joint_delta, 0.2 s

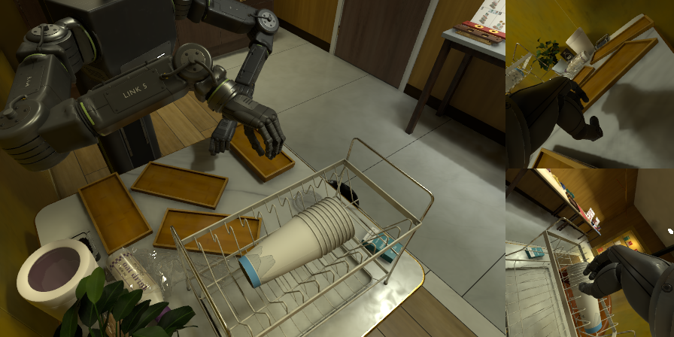R joints 86 47 -75 107 42 -72 46, 621 -173 1097, 37 -15 -92, 91 24 33, 14, tips 13 26 105, 18 52 106, 3 52 105, -11 53 102, -23 55 91. L joints 59 49 -103 120 60 -20 -8, 332 22 796, 1 -25 -97, -13 96 -25, 18, tips 14 -18 91, 14 -61 91, 5 -37 62, -9 -34 55, -18 -32 49. Torso joints 715. Base. Camera 836 -573 1509, -37 59 -71, 85 53 0

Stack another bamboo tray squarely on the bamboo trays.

R500501500500500500500499t500500500i500500500m500499500r500500500l499499501 L294429662554177338745501t500501500i500499501m500500499r500500500l500500500 B500500500
